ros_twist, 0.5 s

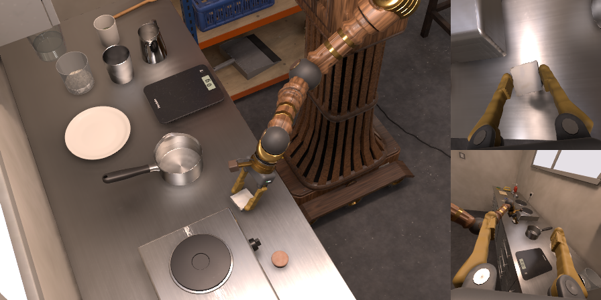R 373 -73 374, 42 90 -7, 91 -42 7, 100. L 603 436 24, 50 7 -86, 13 -99 0, 49. Camera 899 1202 1444, -18 -54 -82, -90 42 -7

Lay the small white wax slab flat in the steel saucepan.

right_twist: {linear: {x: 0.000, y: 0.000, z: 0.000}, angular: {x: 0.00, y: 0.00, z: 0.00}}
right_gripper: {position: 0.100}
left_twist: {linear: {x: 0.042, y: -0.078, z: 0.151}, angular: {x: 0.00, y: 0.00, z: -0.08}}
left_gripper: {position: 0.042}
